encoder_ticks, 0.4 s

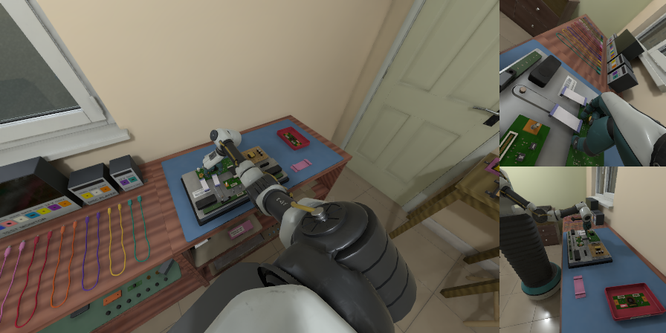R joints 39 22 61 52 -87 -78, 565 -335 79, 10 -4 -99, 39 92 0, 23, tips 15 20 125, 15 73 126, 6 43 74, -10 40 66, -21 39 60. Torso joints 409. Base. Head -46 46. Camera 53 -62 713, 48 -50 -72, -72 -70 0
2491,2304,2742,2645,1057,1165,23,15,20,125,15,73,126,6,43,74,-10,40,66,-21,39,60,409,0,0,2048,1528,2569

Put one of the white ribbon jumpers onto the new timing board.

2490,2303,2740,2644,1060,1163,23,15,21,125,15,74,126,6,43,75,-10,40,66,-21,39,60,409,0,0,2048,1529,2569
